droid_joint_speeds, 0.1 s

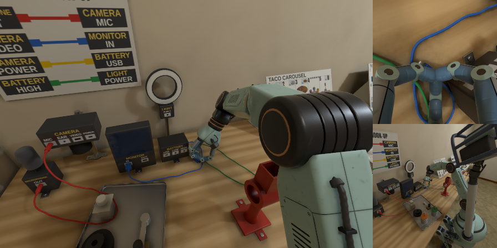R joints 14 20 83 32 79 -65, 515 4 15, -9 51 -85, 78 57 26, 0, tips 0 -6 132, 7 4 133, -5 4 132. Torso joints 25. Base. Camera 106 182 487, 78 -26 -56, -32 -95 0

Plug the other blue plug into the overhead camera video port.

[-0.03, -0.52, 0.80, 0.05, -0.65, 0.40, 1.00, 0.000, 0.000, 0.000, 0.000, 0.000, 0.000, 0.000, 0.000, 0.000, 0.000, 0.000, 0.000, 0.00]
